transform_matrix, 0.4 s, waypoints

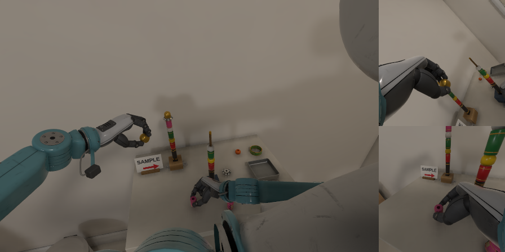R 446 210 42, -6 67 -74, 100 10 0, 9, tips 15 30 124, 16 63 125, 7 44 64. L 486 338 313, 43 -44 -79, -56 56 -62, 18, tips 15 -30 124, 24 -62 125, 6 -63 125. Base. Camera 23 213 635, 84 -3 -55, -9 -99 -9
right matrix: -0.071 0.995 -0.063 0.446 0.735 0.095 0.671 0.210 0.674 0.001 -0.738 0.042; gripper: 0.009; thumb: 0.015 0.030 0.124; index: 0.016 0.063 0.125; middle: 0.007 0.044 0.064
left matrix: -0.708 -0.557 0.433 0.486 -0.706 0.556 -0.438 0.338 0.003 -0.616 -0.787 0.313; gripper: 0.018; thumb: 0.015 -0.030 0.124; index: 0.024 -0.062 0.125; middle: 0.006 -0.063 0.125
base: 0.000 0.000 0.000

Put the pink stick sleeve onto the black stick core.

right matrix: -0.071 0.995 -0.063 0.446 0.736 0.095 0.671 0.210 0.674 0.001 -0.739 0.051; gripper: 0.000; thumb: 0.016 0.040 0.121; index: 0.017 0.052 0.122; middle: 0.007 0.044 0.063
left matrix: -0.708 -0.557 0.433 0.486 -0.706 0.557 -0.438 0.338 0.003 -0.616 -0.787 0.313; gripper: 0.003; thumb: 0.016 -0.042 0.121; index: 0.023 -0.055 0.123; middle: 0.006 -0.057 0.123
